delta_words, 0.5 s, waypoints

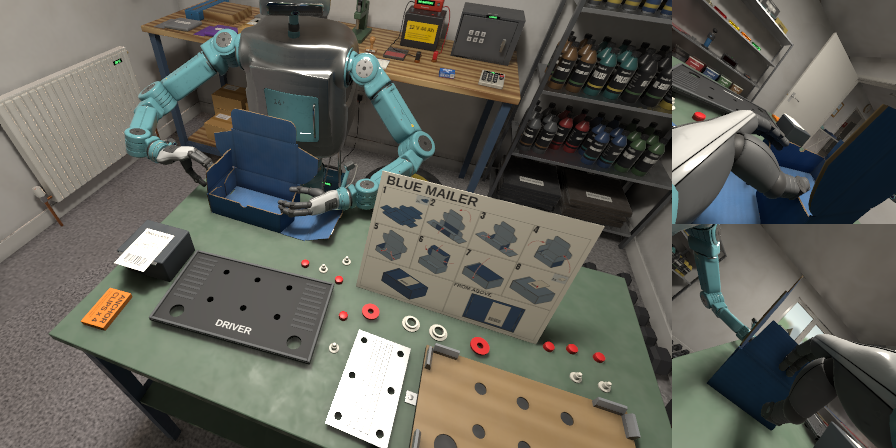R -331 645 814, 65 71 -27, 65 -71 -27, 54, tips 15 13 124, 21 81 125, 4 82 125. L -93 646 745, -94 12 33, 34 9 94, 55, tips 19 -12 125, 21 -81 125, 8 -84 125. Base. Camera 1540, 4 70 71, 100 -6 0

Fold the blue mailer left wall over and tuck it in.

R right 24 down 17 near 9 tipaway 3 ccw 1 tipleft 7 open 1t500500500i500500500m500499500 L down 9 tipaway 1 close 1t496499500i500500500m497502500 B500500500
